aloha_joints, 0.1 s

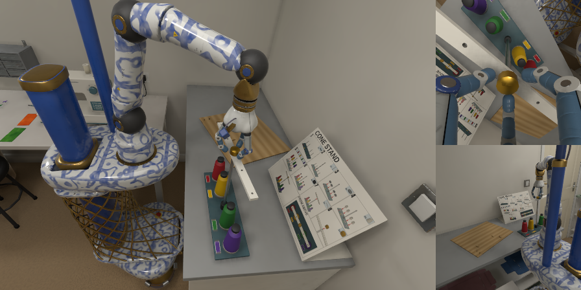R joints 35 8 5 94 0 77 -142, 412 -207 1178, 0 1 -100, -38 92 1, 39, tips 0 -28 146, 24 14 146, -24 14 147. Torso joints 578. Base. Camera 274 -671 1603, 13 74 -66, 99 -10 9
[0.616, 0.147, 0.091, 1.648, -0.007, 1.350, -2.486, 0.28, 0.000, -0.028, 0.146, 0.024, 0.014, 0.146, -0.024, 0.014, 0.147, 0.578, 0.000, 0.000, 0.000]

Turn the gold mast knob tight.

[0.616, 0.147, 0.091, 1.649, -0.007, 1.350, -2.487, 0.19, 0.000, -0.020, 0.146, 0.018, 0.010, 0.146, -0.017, 0.009, 0.147, 0.578, 0.000, 0.000, 0.000]
